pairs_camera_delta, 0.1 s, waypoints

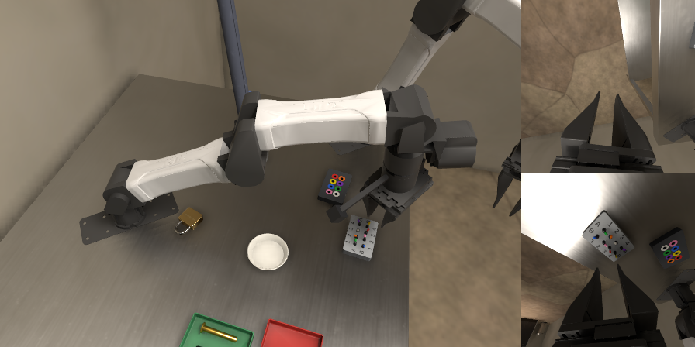R 221 84 709, 19 53 83, -62 -58 52, 30. L 441 60 675, -3 69 72, -76 -48 43, 26. Camera 663, 0 -65 -76

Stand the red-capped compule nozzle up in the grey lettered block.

done
